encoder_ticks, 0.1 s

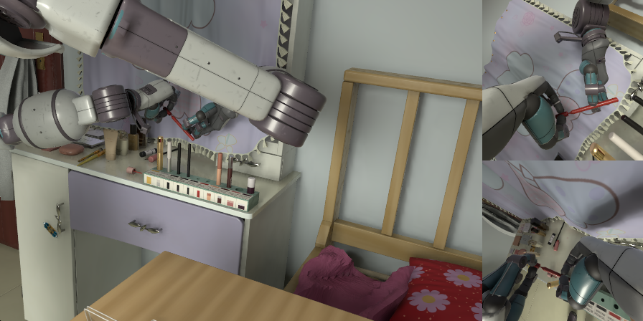R joints 79 42 -69 87 108 -65 39, 669 -54 152, -68 60 -43, 71 36 -60, 0, tips 24 45 133, 27 68 135, 9 56 79. L joints 45 24 -57 120 -46 -75 48, 679 16 196, 73 29 -62, -68 21 -71, 0, tips 25 -45 133, 27 -71 136, 9 -56 78. Torso joints 488. Base. Camera -440 -879 551, 82 46 -33, 51 -86 8
2945,2528,1259,3037,3273,1309,2496,0,24,45,133,27,68,135,9,56,79,2556,2322,1405,3416,1526,1196,2595,0,25,-45,133,27,-71,136,9,-56,78,488,0,0,2048

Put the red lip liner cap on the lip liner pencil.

2944,2528,1259,3037,3273,1309,2496,0,25,53,130,29,60,130,9,56,78,2554,2316,1402,3411,1520,1196,2596,0,25,-51,130,28,-63,131,9,-56,78,488,0,0,2048
